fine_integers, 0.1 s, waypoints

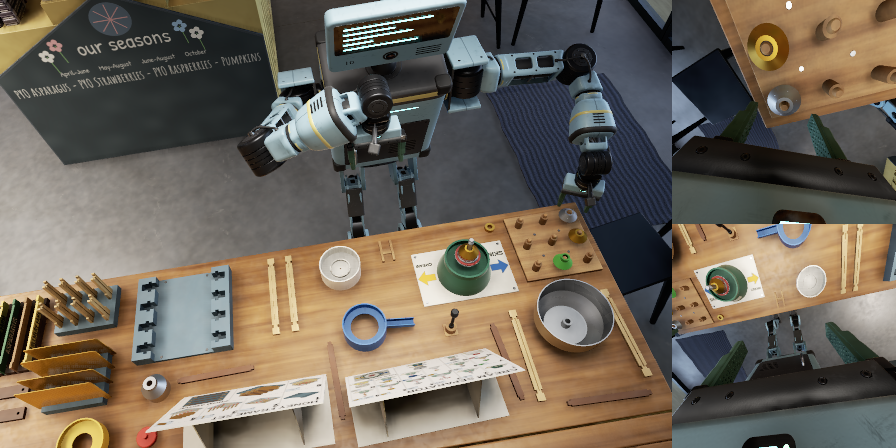R 357 -77 495, 0 0 -100, 0 -100 0, 110. L 330 566 77, 0 0 -100, -50 -87 0, 71. Base. Camera 1189 -226 1469, -56 2 -83, 15 98 -8
35666,-7747,49469,-31391,2,-16,11000,32959,56550,7667,30354,-8053,-38,7065,0,0,0

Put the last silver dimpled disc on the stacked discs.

35691,-7782,49429,-31412,-2,-16,11000,32934,56575,7366,30388,-8052,-28,7065,21,-27,0
